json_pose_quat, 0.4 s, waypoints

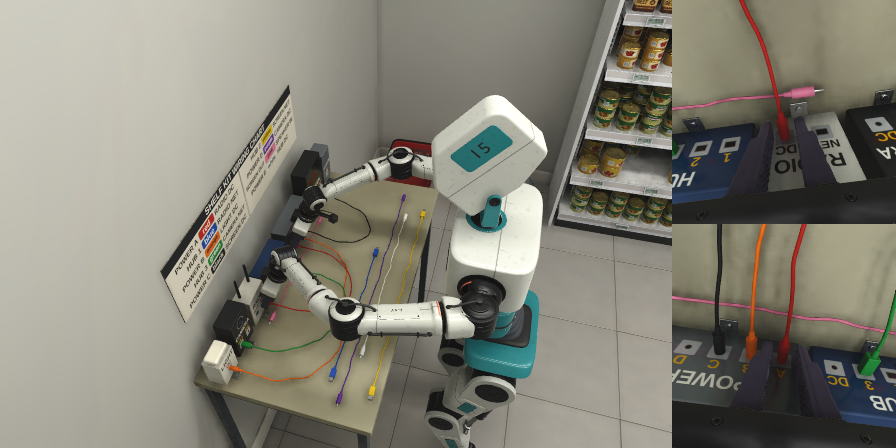R 683 -97 50, 36 1 -93, -1 100 0, 27. L 681 154 51, 36 0 -93, 0 100 0, 27. Base. Camera 82 1013 1431, 26 -64 -72, -95 -31 -6
{"right": {"position": [0.683, -0.097, 0.050], "rotation": [0.185, -0.004, 0.983, 0.002], "gripper": 0.027}, "left": {"position": [0.681, 0.154, 0.051], "rotation": [0.181, 0.002, 0.983, -0.002], "gripper": 0.027}, "base": [0.000, 0.000, 0.000]}

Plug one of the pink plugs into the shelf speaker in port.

{"right": {"position": [0.671, -0.100, 0.077], "rotation": [0.185, 0.021, 0.983, -0.003]}, "left": {"position": [0.666, 0.157, 0.082], "rotation": [0.181, -0.024, 0.983, 0.003]}}
